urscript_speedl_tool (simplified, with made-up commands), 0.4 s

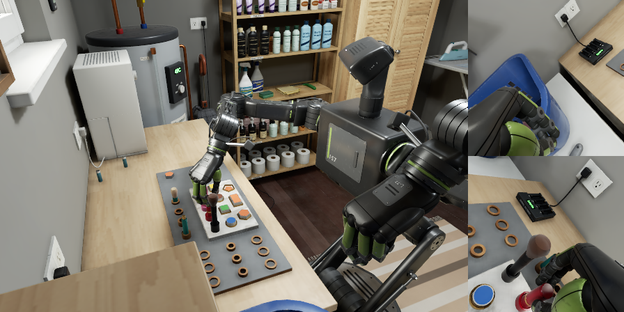R -91 572 756, 0 100 -4, -65 -3 -76, 17, tips 15 31 125, 24 62 126, 6 63 125, -10 43 56, -22 42 51. L 182 369 345, 0 100 -1, 97 0 23, 0, tips 15 -41 123, 24 -49 125, 6 -50 125, -10 -41 61, -22 -40 55. Camera 674, -2 49 87, 100 3 0

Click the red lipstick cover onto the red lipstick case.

right: speedl(in_tool([0.001, 0.002, -0.055, 0.00, 0.00, 0.00]), a=5)
right: rq_move(193)
right: set_thumb([-0.001, 0.006, -0.001])
right: set_index([0.000, -0.002, -0.002])
right: set_middle([-0.001, -0.002, -0.001])
right: set_ring([0.001, -0.006, 0.025])
right: set_little([0.002, -0.008, 0.021])
left: speedl(in_tool([0.000, 0.000, 0.000, 0.00, 0.00, 0.00]), a=5)
left: rq_move(255)
left: set_thumb([0.000, 0.000, 0.000])
left: set_index([0.000, 0.000, 0.000])
left: set_middle([0.000, 0.000, 0.000])
left: set_ring([0.000, 0.000, 0.000])
left: set_little([0.000, 0.000, 0.000])
